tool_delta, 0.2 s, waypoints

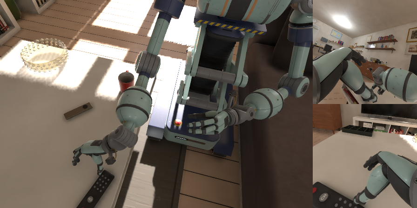R -208 704 197, -23 88 -41, -92 -6 38, 83, tips 15 -2 124, 24 96 126, 6 96 125, -10 40 67. L 158 543 312, -96 27 6, 22 60 77, 90, tips 15 6 124, 24 -99 125, 6 -99 125, -10 -40 67. Camera 761, 6 82 57, 100 -7 0

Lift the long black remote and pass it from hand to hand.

R503477503498501505487t500512501i500495501m500494500r500500498 L499500500500500500501t500500500i500500500m500500500r500500500
